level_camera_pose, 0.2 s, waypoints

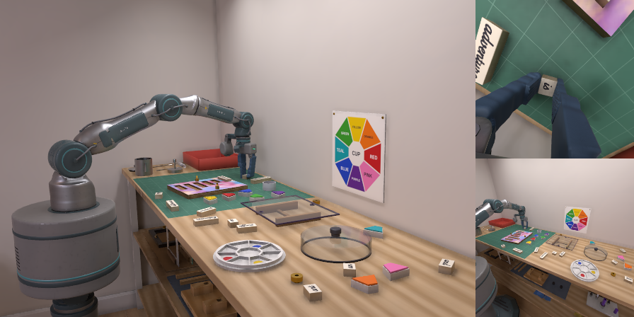R 17 399 1941, 0 100 0, -75 0 66, 25. Base. Camera 414, -1 16 99, 100 3 0
R504600735500600500425500566025 B500500500

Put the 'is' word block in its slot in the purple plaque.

R504597735501600500425500567015 B500501500
